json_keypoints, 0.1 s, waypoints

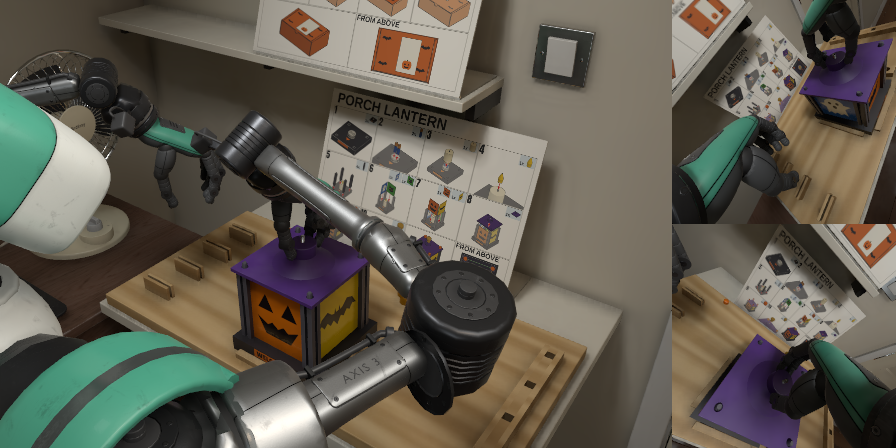R 505 10 1036, 0 -2 -100, 100 -1 0, 33, tips 15 22 124, 24 69 125, 6 70 125, -10 43 56, -22 42 51. L 495 229 1045, 0 1 -100, -84 55 0, 41, tips 15 -19 124, 21 -75 126, 4 -75 125, -13 -75 122, -27 -77 109. Base. Camera -119 -508 1556, 69 51 -52, 59 -81 0
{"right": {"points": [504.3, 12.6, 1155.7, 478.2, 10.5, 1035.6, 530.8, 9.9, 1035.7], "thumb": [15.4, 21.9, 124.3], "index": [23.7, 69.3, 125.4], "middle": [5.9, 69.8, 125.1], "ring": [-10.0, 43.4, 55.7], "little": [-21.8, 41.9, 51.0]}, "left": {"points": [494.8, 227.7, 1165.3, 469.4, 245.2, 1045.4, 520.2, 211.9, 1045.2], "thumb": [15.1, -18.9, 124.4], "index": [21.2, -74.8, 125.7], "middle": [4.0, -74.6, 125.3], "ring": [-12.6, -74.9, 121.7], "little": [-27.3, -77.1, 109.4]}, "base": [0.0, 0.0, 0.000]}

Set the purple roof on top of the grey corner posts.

{"right": {"points": [504.9, 12.6, 1155.6, 476.7, 10.6, 1035.7, 532.6, 10.1, 1035.5], "thumb": [15.2, 20.5, 124.3], "index": [23.6, 70.4, 125.4], "middle": [5.9, 70.9, 125.2], "ring": [-10.3, 42.8, 55.8], "little": [-21.1, 41.2, 51.7]}, "left": {"points": [494.6, 228.1, 1165.6, 469.5, 244.8, 1045.5, 520.2, 211.3, 1045.7], "thumb": [15.2, -18.7, 125.1], "index": [21.1, -75.3, 125.9], "middle": [4.0, -73.9, 125.8], "little": [-27.1, -76.8, 109.3]}, "base": [-0.3, 0.1, -0.001]}
